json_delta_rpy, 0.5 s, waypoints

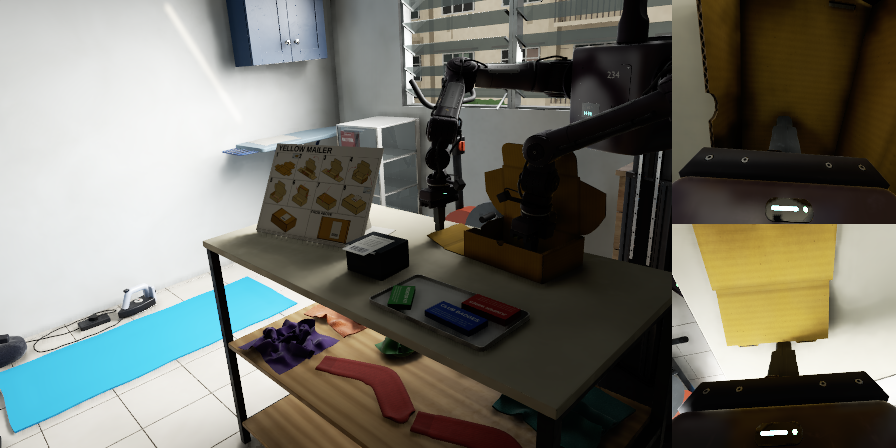R 527 -173 826, 0 0 -100, 96 27 0, 0. L 450 126 816, 0 -12 -99, -96 -27 3, 0. Base. Camera 1218 1077 1337, -27 -91 -32, -95 32 -9

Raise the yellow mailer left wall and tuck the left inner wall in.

{"right": {"position": {"x": -4.5, "y": 19.6, "z": 26.6}, "rotation": {"roll": 19.7, "pitch": 5.1, "yaw": 1.3}}, "left": {"position": {"x": -0.1, "y": 0.1, "z": -10.3}, "rotation": {"roll": -0.5, "pitch": 0.0, "yaw": 0.0}}, "base": {"forward": -0.1, "left": 0.2, "turn_left": 0.0}}
